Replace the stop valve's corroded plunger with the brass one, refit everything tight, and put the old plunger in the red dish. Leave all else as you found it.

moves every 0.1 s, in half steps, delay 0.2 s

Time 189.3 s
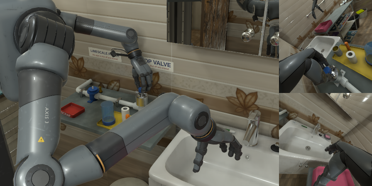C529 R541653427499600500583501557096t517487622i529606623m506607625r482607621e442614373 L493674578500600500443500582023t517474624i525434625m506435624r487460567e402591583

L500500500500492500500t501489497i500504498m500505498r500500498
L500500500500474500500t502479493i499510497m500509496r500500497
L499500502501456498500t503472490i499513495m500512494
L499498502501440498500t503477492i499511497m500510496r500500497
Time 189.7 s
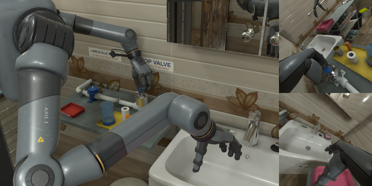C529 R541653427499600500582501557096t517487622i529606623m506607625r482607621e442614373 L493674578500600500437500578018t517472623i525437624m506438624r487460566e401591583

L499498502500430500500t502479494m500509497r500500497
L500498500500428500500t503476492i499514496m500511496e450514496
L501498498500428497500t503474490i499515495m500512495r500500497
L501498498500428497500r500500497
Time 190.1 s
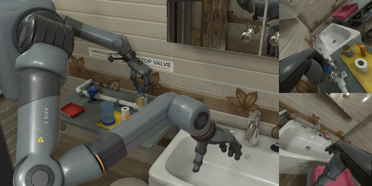C529 R541653427499600500583501556096t517487622i529606623m506607625r482607621e442614373 L493674578499600500406499535016t517470623i525437624m506439624r487460562e389591585

L502500497500424500500t503478492i499512496m500510496
L502498497500410500500t502480493i499511496m500509496r500499498
L501498498501398498500t503481494i499510497m500508497r500499498
L501498498503394500500t502483495i499509497
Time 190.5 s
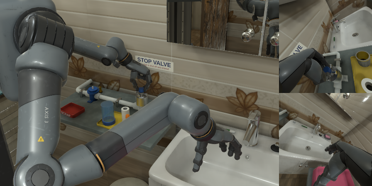C529 R541653428499600500582501557096t517487622i529606623m506607625r482607621e442614373 L493674578499600500401499485016t517470623i525437624m506439624r487460559e383600580

L500498500503394500500t503484495m500507497r500499499
L500500500500394500500i499508497e563554433
L500498500500394500500t502485496r500499499
L500498500502396501500t502483495i499509497r500499499
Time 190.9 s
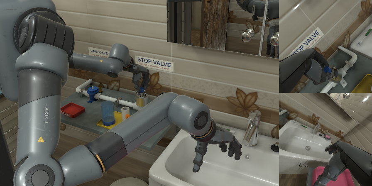C529 R541653427499600500582501557096t517487622i529606623m506607625r482607621e442614373 L493674578501600500450500413016t517471623i525437624m506439624r487458557e389621561

L500498500500396503500t502481494m500508497
L500498500500394503500t503480493i499510497e602496448
L500498497500410503500
L500498497500452503500m500508496
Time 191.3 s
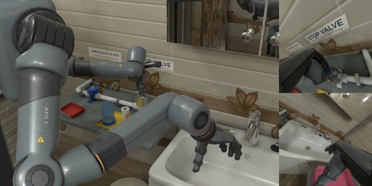C529 R541653427499600500583501556096t517487622i529606623m506607625r482607621e442614373 L493674578501600500517499401017t516471623i525438624m506439624r486457556e403625550

hold
hold
Lt503482495i499510497
Lt502486496i499508498m500506498
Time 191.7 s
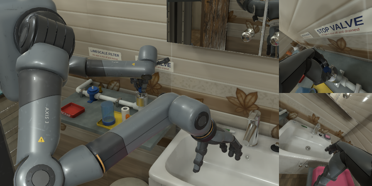C529 R541653427499600500583501556096t517487622i529606623m506607625r482607621e442614373 L493674578500600500546500411016t517470623i525437624m506439624r486457556e415624544

hold
L498496499e498498509
L498494499t502487496i499508497
hold
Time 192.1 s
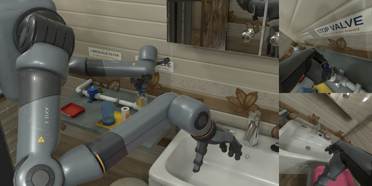C529 R541653427499600500582501557096t517487622i529606623m506607625r482607621e442614373 L493674578499600500546500411017t517471623i525437625m506438624r486457556e415623544

L498496499
Lt502483495i499509497m500507497
Lt501484495
L498496499500502500500t500493499i500504499m500503499
L498496499500504500500t500501500i500499500m500499500
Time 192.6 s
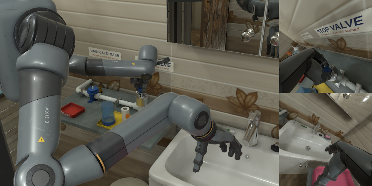C529 R541653427499600500583501557096t517487622i529606623m506607625r482607621e442614373 L492674578499600500546500411017t517471623i525437624m506439624r486457556e415623545

L498496499500518500500t500501500
L498496499500536500500t500502500i500498500m500498500
L498498499500564500500t500502500i500498500m500498500
L500500500500590500500t500504500i500496500m500495500r500500501
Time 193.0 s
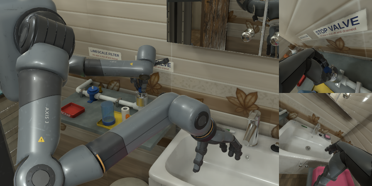C529 R541653427499600500582501557096t517487622i529606623m506607625r482607621e442614373 L492674578499600500533500405021t517473623i525435625m506437624r486457556e411624547

L499502502500602500500t500504500i500495500m500492500r500501505e406486564
L499502502497606500500r500503506
L498502499497606500500m500496500r500502507
L500502497498606499500r500501505e432448566
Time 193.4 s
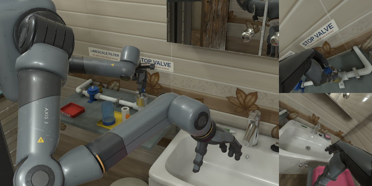C529 R541653427499600500582501557096t517487622i529606623m506607625r482607621e442614373 L493674578499600501470501405029t517476623i526430625m506431625r487458559e397623556

L500500500498604499500r500500504
L500500503499604502500
L502498501497598500500r500500502
L500498503497586500500
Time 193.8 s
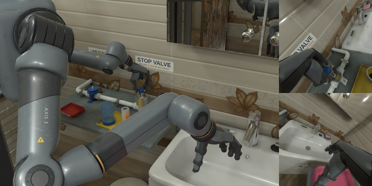C529 R541653427499600500582501557096t517487622i529606623m506607625r482607621e442614373 L492674577499600501410500456032t517477623i526429625m506428625r487460565e382612571

L501498506498578499500
L501498506498572499500
L502498507499568502500
L502498504499568502500
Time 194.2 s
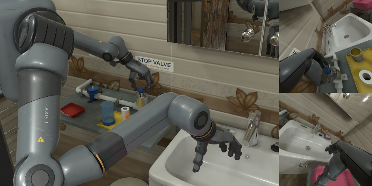C529 R541653427499600500583501556096t517487622i529606623m506607625r482607621e442614373 L492674577500600501404500527032t517477623i526429625m506428625r487460567e387591585

L503496500499576502500
L504496498499582502500
L502496497497562500500
L502496497497528500500
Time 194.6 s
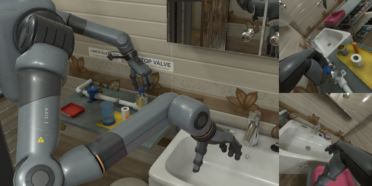C529 R541653427499600500583501556096t517487622i529606623m506607625r482607621e442614373 L492674578500600502428499569032t517477623i526429625m506428625r487460567e395588586

hold
L500498500499500502500
hold
hold
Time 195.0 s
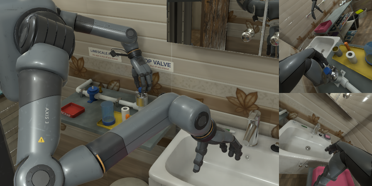C529 R541653427499600500583501556096t517487622i529606623m506607625r482607621e442614373 L493674577501600500444500583032t517477623i526429625m506428625r487460567e402590584

Lt500496500i500505500m500505500
L502500501500498500500
L500500503500496500500t500496500i500505500m500505500
Lt500496500i500505500m500505500
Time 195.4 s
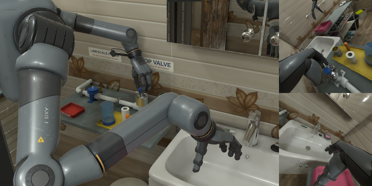C529 R541653427499600500583501557096t517487622i529606623m506607625r482607621e442614373 L493674577500600500443500582029t517476623i526431625m506431625r487460567e402590584

L498500499500498500500m500504500
L500500500500496500500t500501500i500501500m500501500
L500500500500482500500t501489497i500506498m500504498r500500498
L500500500500462500500t502477492i499511496m500509495r500500497
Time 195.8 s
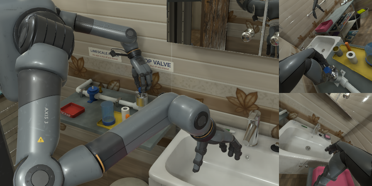C529 R541653427499600500582501557096t517487622i529606623m506607625r482607621e442614373 L493674578500600500441500581021t517473624i525436625m506436625r487460567e402590584

L499500502500446500500t503472489i499514495m500512494e462482513
L499500502501438498500t503474491m500510496r500500497
L500500500501434498500t504474491i499515495m500510496r500500497e455494505
L500498497500432500500t504475491e452524493
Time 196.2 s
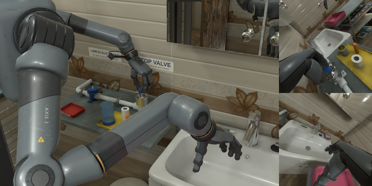C529 R541653427499600500582501557096t517487622i529606623m506607625r482607621e442614373 L493674578500600500419499558016t516469622i525436624m506439623r487460564e396588586

L500500497498432499500t504477492i499514496m500509497r500500497
L502500497500432497500t504480493i499512496m500508497
L502500497501428498500t504483495i499510497m500506498r500500497
L502500497500412500500t503485496i499509497m500505498r500499497
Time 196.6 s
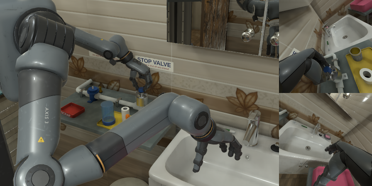C529 R541653427499600500582501557096t517487622i529606623m506607625r482607621e442614373 L493674578500600500401500511016t516469623i525436625m506439623r487460561e386591585

L501500498500396500500t503487497i499508498m500504499
L501500498501388498500t503488497
L500500500501388498500t503488497r500499499
L500500500502390501500t503489497i499507498m500504498e569556432
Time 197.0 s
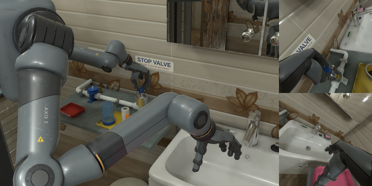C529 R541653427499600500582501557096t517487622i529606623m506607625r482607621e442614373 L493674578500600500417500445017t516471623i525436625m506438624r487459557e382609574

L500500500502390501500t502490497i499506498m500503498r500498499
L502500501502388501500
L500500500500398503500t502489497m500502499e596512441
L498498499500426503500t502485496i499507498m500504499
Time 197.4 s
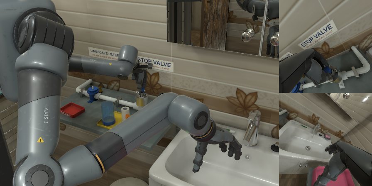C529 R541653427499600500583501556096t517487622i529606623m506607625r482607621e442614373 L493673578501600500485500401018t517471623i525436625m506438623r486457556e395622558

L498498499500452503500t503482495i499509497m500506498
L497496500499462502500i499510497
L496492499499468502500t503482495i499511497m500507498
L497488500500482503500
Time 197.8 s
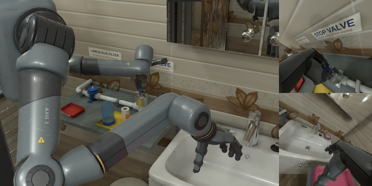C529 R541653427499600500583501556096t517487622i529606623m506607625r482607621e442614373 L493673578500600500535500406017t517470623i525436625m506438624r486457556e410624548

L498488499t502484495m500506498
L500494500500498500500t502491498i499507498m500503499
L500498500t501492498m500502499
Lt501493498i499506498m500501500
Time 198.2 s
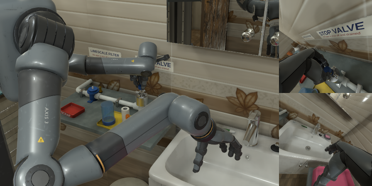C529 R541653427499600500583501556096t517487622i529606623m506607625r482607621e442614373 L492671578499600500546500411016t517470623i525436625m506439624r486457556e414623546

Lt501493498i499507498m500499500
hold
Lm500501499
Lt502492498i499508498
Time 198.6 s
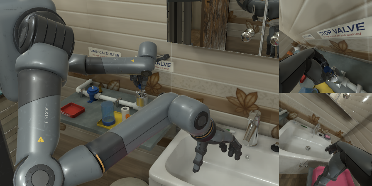C529 R541653427499600500582501557096t517487622i529606623m506607625r482607621e442614373 L492671578500600500547500412017t517471623i525435625m506439624r486457556e415623546

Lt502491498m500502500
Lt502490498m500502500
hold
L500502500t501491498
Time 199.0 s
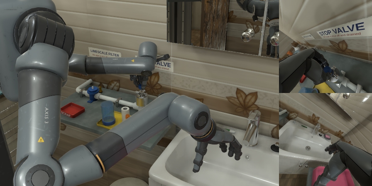C529 R541653427499600500582501557096t517487622i529606623m506607625r482607621e442614373 L492671578500600500547500411017t518471623i525436625m506439624r486457556e415623546

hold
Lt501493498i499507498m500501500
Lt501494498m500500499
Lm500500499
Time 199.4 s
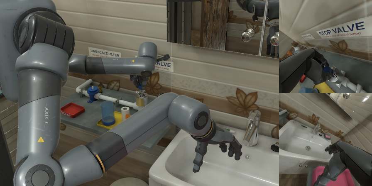C529 R541653427499600500582501557096t517487622i529606623m506607625r482607621e442614373 L492671578500600500547500411017t517471623i525435625m506439624r486457556e415623546

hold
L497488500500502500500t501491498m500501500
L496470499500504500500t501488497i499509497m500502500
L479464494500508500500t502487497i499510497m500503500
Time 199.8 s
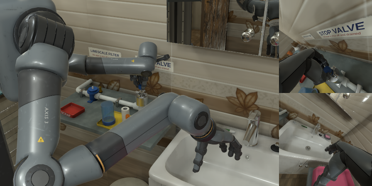C529 R541653427499600500583501557096t517487622i529606623m506607625r482607621e442614373 L492670578500600500546500411018t517471623i525436625m506439623r486457556e414623546

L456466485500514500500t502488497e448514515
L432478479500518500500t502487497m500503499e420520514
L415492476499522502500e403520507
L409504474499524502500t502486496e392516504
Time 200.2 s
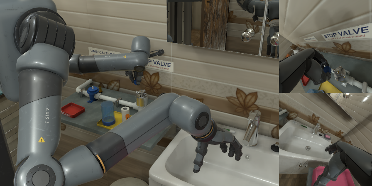C529 R541653427499600500583501556096t517487622i529606623m506607625r482607621e442614373 L486663576500600501539500408017t517470623i525436625m506439624r486457556e408625548

L407510472500522500500t502488497i499509498e389508501
L408512471500522500500t502489497i499508498m500502499e389498499
L410510472499524502500t502490498e389488499
L410516472499524502500t502491498i499508498m500501500e389478499
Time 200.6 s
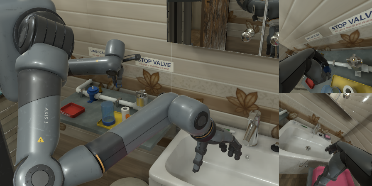C529 R541653427499600500582501557096t517487622i529606623m506607625r482607621e442614373 L465664570500600500522500403016t517470623i525436625m506439624r486457556e385628549

L411522473499522502500t502492498i499507498e390466497
L417538475499522502500t501493498m500501500e400458497
L428556478500522500500t501494498m500500499
L448572485500522500500t501495499i499506498m500499500
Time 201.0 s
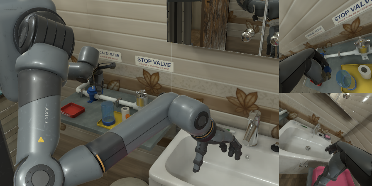C529 R541653427499600500582501557096t517487622i529606623m506607625r482607621e442614373 L446668565500600500504500400017t517471623i525435625m506439624r486457556e360623549

L466584491500524500500t501495499r500501501
L482588496500522500500t501493498i499507498m500500501e487486507
L493584499500520500500t502489497i499508498m500502499e503496510
L500572500500516500500t502487497i499509498m500505498e509504505
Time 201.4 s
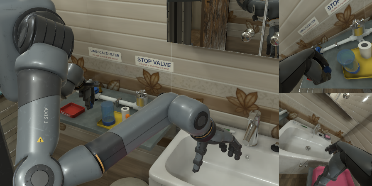C529 R541653427499600500582501557096t517487622i529606623m506607625r482607621e442614373 L435687562500600500485500401018t517472623i525436625m506438624r486457557e345615550

L500558500500510500500t502487497
L502540501i499510497
L500528500t502489497i499509497m500503499r500499499
L500514500t501494499i499506498m500501500
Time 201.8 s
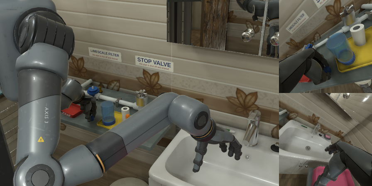C529 R541653427499600500583501556096t517487622i529606623m506607625r482607621e442614373 L435700562499600501476500403017t517470623i525436625m506439624r486458557e347616550

hold
Lt502493498i499507498m500501499
L500506500t502492498m500502499
hold
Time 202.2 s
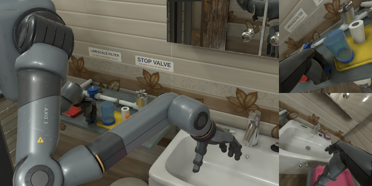C529 R541653427499600500582501557096t517487622i529606623m506607625r482607621e442614373 L435702562500600501476501403017t517471623i525436625m506439624r486457556e348617549

Lt501496500i500503500m500501500
Lt500500501i500499500m500500501
Lt500501500m500499500
L498504499t500502500i500498500m500498500
L498492499t500503500i500498500m500497500
L498474499t500505500i500496500m500496500
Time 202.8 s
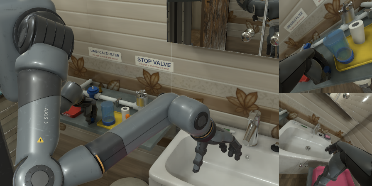C529 R541653427499600500582501557096t517487622i529606623m506607625r482607621e442614373 L435702562500600500476500403019t516471623i525434625m506438625r486457556e348617549

L502450501500508500500t500510500i501491500m500489500r500502504
L502434501500518500500t500514500i501487500m500484500r500501505e480462532
L510422503500526500500t500518500i502484500m500481500r500501505
L524414509500532500500t500518500i502483500m500481500r500501506
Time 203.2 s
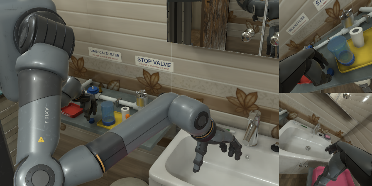C529 R541653427499600500583501556096t517487622i529606623m506607625r482607621e442614373 L435694561500600500472500404033t516478623i526428625m506430625r487458558e345615550

L541418512499534502500r500501505
L559426516499534502500r500501504e521470550
L572440522500534500500r500501503e537480550
L581454526500534500500e548488546
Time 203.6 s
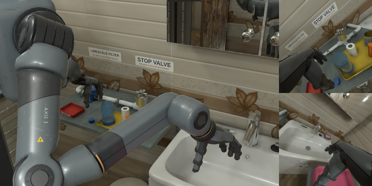C529 R541653427499600500582501557096t517487622i529606623m506607625r482607621e442614373 L442676563500600500450500413071t516497624i528409625m506410625r487459565e343605560

L586462527500534500500e555492543
L589466527500534500500
L589468527500534500500
L589468527501534498500
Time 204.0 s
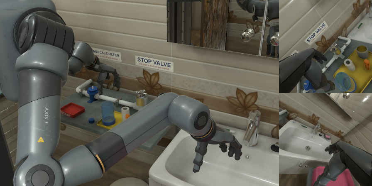C529 R541653427499600500583501556096t517487622i529606623m506607625r482607621e442614373 L460666569499600500429500430074t516499623i528409625m506409625r487460567e354602570

L590474528500534497500
L590486528498534499500
L580516525500534500500
L565550521500532500500
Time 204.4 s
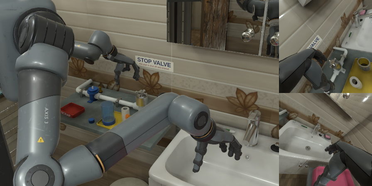C529 R541653427499600500583501556096t517487622i529606623m506607625r482607621e442614373 L480660575500600500413500451074t516499623i528409625m506409625r487460567e368601577

L540574514500528500500e542512498
L516586505501522498500e526518490
L502582501500512497500e514524483
L496572499
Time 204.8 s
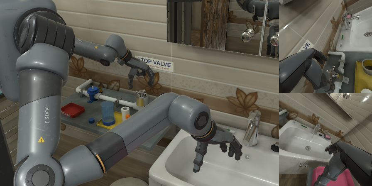C529 R541653427499600500583501556096t517487622i529606623m506607625r482607621e442614373 L493674578499600501403500475074t516498623i528409625m506408625r487460567e382603578

L496556499
L498540499
L500522500
hold
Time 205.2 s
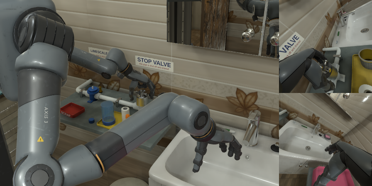C529 R541653427499600500583501557096t517487622i529606623m506607625r482607621e442614373 L493687578500600500403500476074t516498623i528409625m506408625r487460567e384608574

hold
hold
hold
hold
Lt500496500i500502500m500504500
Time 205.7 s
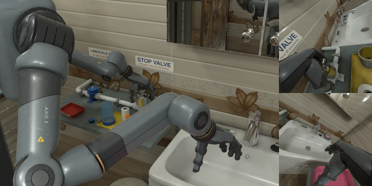C529 R541653427499600500583501557096t517487622i529606623m506607625r482607621e442614373 L493688578500600500403500476074t516498623i528409625m506408625r487460567e384608574

Lt500490500i499507499m500509500
Lt500488500i499510499m500512500
Lt500488500i499510500m500512500
Lt500496500i499505500m500505500
Lt500502500i500505500m500504500
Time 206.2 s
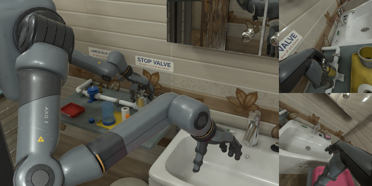C529 R541653427499600500583501557096t517487622i529606623m506607625r482607621e442614373 L493688578500600500403500476056t516489624i527416624m506418625r487460567e384608574

Lt501494500m500504499r500500499
Lt502480497i499509499m500510497r500500497
Lt503466493i499513498m500514496
Lt503467492i499514498m500515496r500500497
L500496500t502468492i499516497m500517495r500500497
